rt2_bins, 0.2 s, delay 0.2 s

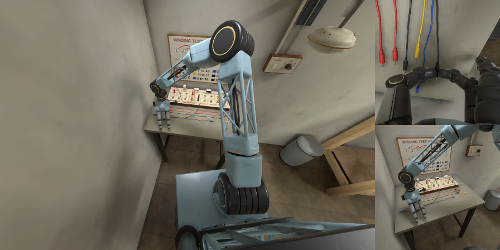R 646 293 40, -6 1 -100, -100 5 6, 3, tips 0 -15 159, 30 98 175, 0 11 161, -30 96 176. Base. Camera 13 195 787, 58 -7 -81, -12 -99 0

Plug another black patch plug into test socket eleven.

0 126 128 115 128 128 129 255 128 128 128 128 127 129 128 128 128 128 128 128 128 128 128
